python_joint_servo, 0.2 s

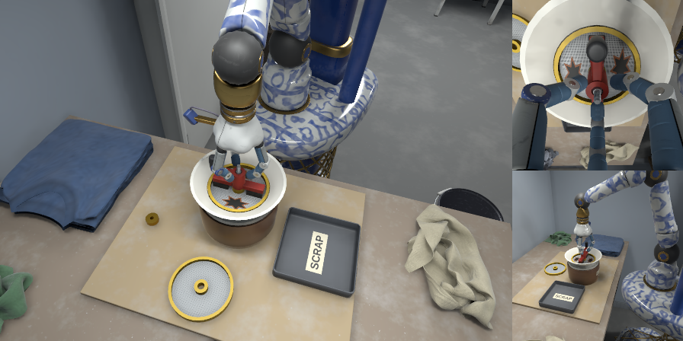R joints -1 13 22 106 -6 62 -145, 445 136 987, -1 -1 -100, -99 17 0, 32, tips 0 -22 147, 22 13 147, -22 12 147. Torso joints 482. Base. Camera 789 416 1507, -53 -37 -76, -60 80 4
arm.servo_j([-0.013, 0.235, 0.379, 1.854, -0.101, 1.078, -2.538])
arm.gripper.move(0.032)
arm.move_thumb(0.000, -0.022, 0.147)
arm.move_index(0.022, 0.013, 0.147)
arm.move_middle(-0.022, 0.012, 0.147)
torso.move(0.482)
base.move(0.000, 0.000, 0.000)

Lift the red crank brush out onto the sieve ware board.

arm.servo_j([-0.013, 0.243, 0.378, 1.870, -0.106, 1.051, -2.535])
arm.gripper.move(0.023)
arm.move_thumb(0.000, -0.018, 0.147)
arm.move_index(0.017, 0.010, 0.147)
arm.move_middle(-0.017, 0.010, 0.147)
